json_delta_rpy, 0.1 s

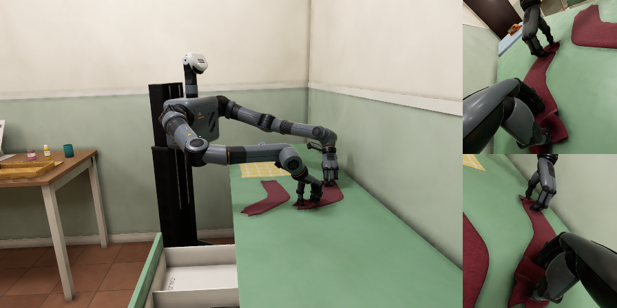R 690 -169 817, 0 0 -100, 60 80 0, 38, tips 16 14 124, 26 69 125, 6 68 124, -13 40 67. L 720 70 817, 1 0 -100, -37 93 0, 33, tips 16 -18 123, 26 -69 124, 6 -68 124, -13 -40 67. Base. Camera 947 -1327 1338, -44 86 -26, 89 45 -4

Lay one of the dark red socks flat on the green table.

{"right": {"position": {"x": 0.9, "y": 1.8, "z": -0.3}, "grip": 0.30, "thumb": {"thumb_x": 0.0, "thumb_y": 2.0, "thumb_z": 0.0}, "index": {"index_x": -0.7, "index_y": -2.2, "index_z": -0.3}, "middle": {"middle_x": 0.0, "middle_y": -2.1, "middle_z": -0.3}}, "left": {"position": {"x": 0.5, "y": -1.6, "z": -0.1}, "grip": 0.28, "index": {"index_x": -0.3, "index_y": 1.9, "index_z": -0.2}, "middle": {"middle_x": 0.0, "middle_y": 1.5, "middle_z": -0.5}}}
